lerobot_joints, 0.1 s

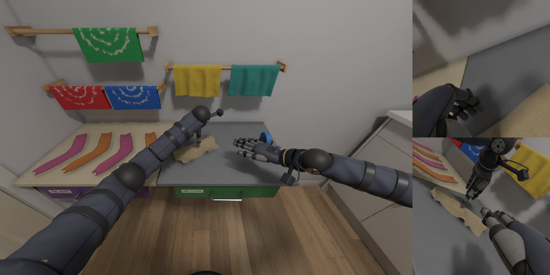R joints 78 72 -91 123 60 -25 23, 508 -182 882, 28 25 -93, 69 62 37, 30, tips 55 104 75, 26 144 97, 4 154 102, -17 145 98, -40 123 86. L joints 65 4 -52 68 14 -100 69, 680 60 868, 0 0 -100, -86 -51 0, 67, tips 15 -5 125, 21 -87 125, 4 -88 125, -12 -88 122, -27 -88 109. Torso joints 595. Base. Head 0 39. Camera 136 0 1318, 78 0 -63, 0 -100 0
{"right_j1.pos": 78.2, "right_j2.pos": 72.5, "right_j3.pos": -90.8, "right_j4.pos": 123.3, "right_j5.pos": 60.5, "right_j6.pos": -24.8, "right_j7.pos": 23.2, "right_grip.pos": 31, "right_thumb_x.pos": 55.2, "right_thumb_y.pos": 103.6, "right_thumb_z.pos": 74.7, "right_index_x.pos": 26.4, "right_index_y.pos": 143.7, "right_index_z.pos": 96.7, "right_middle_x.pos": 4.3, "right_middle_y.pos": 153.7, "right_middle_z.pos": 101.7, "right_ring_x.pos": -17.4, "right_ring_y.pos": 145.1, "right_ring_z.pos": 97.5, "right_little_x.pos": -40.1, "right_little_y.pos": 122.5, "right_little_z.pos": 85.6, "left_j1.pos": 65.2, "left_j2.pos": 3.5, "left_j3.pos": -51.6, "left_j4.pos": 67.8, "left_j5.pos": 14.0, "left_j6.pos": -99.7, "left_j7.pos": 69.0, "left_grip.pos": 70, "left_thumb_x.pos": 14.9, "left_thumb_y.pos": -5.0, "left_thumb_z.pos": 124.6, "left_index_x.pos": 20.7, "left_index_y.pos": -86.7, "left_index_z.pos": 125.2, "left_middle_x.pos": 4.2, "left_middle_y.pos": -88.2, "left_middle_z.pos": 125.2, "left_ring_x.pos": -12.5, "left_ring_y.pos": -88.3, "left_ring_z.pos": 121.6, "left_little_x.pos": -27.3, "left_little_y.pos": -88.5, "left_little_z.pos": 109.0, "t1.pos": 595.0, "forward.pos": 0.0, "left.pos": 0.0, "turn_left.pos": 0.0, "pan.pos": 0.0, "tilt.pos": 39.0}

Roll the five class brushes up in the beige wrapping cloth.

{"right_j1.pos": 78.2, "right_j2.pos": 72.5, "right_j3.pos": -90.8, "right_j4.pos": 123.3, "right_j5.pos": 60.5, "right_j6.pos": -24.7, "right_j7.pos": 23.2, "right_grip.pos": 31, "right_thumb_x.pos": 55.3, "right_thumb_y.pos": 103.5, "right_thumb_z.pos": 75.3, "right_index_x.pos": 26.5, "right_index_y.pos": 143.8, "right_index_z.pos": 96.6, "right_middle_x.pos": 4.4, "right_middle_y.pos": 152.9, "right_middle_z.pos": 102.5, "right_ring_x.pos": -17.3, "right_ring_y.pos": 145.0, "right_ring_z.pos": 97.6, "right_little_x.pos": -40.2, "right_little_y.pos": 121.7, "right_little_z.pos": 86.2, "left_j1.pos": 64.7, "left_j2.pos": 2.9, "left_j3.pos": -51.8, "left_j4.pos": 66.5, "left_j5.pos": 13.1, "left_j6.pos": -99.4, "left_j7.pos": 70.3, "left_grip.pos": 64, "left_thumb_x.pos": 14.9, "left_thumb_y.pos": -7.4, "left_thumb_z.pos": 124.7, "left_index_x.pos": 20.7, "left_index_y.pos": -83.0, "left_index_z.pos": 125.3, "left_middle_x.pos": 4.2, "left_middle_y.pos": -86.0, "left_middle_z.pos": 125.2, "left_ring_x.pos": -12.5, "left_ring_y.pos": -86.6, "left_ring_z.pos": 121.6, "left_little_x.pos": -27.2, "left_little_y.pos": -87.8, "left_little_z.pos": 109.2, "t1.pos": 595.0, "forward.pos": 0.0, "left.pos": 0.0, "turn_left.pos": 0.0, "pan.pos": -0.1, "tilt.pos": 39.0}
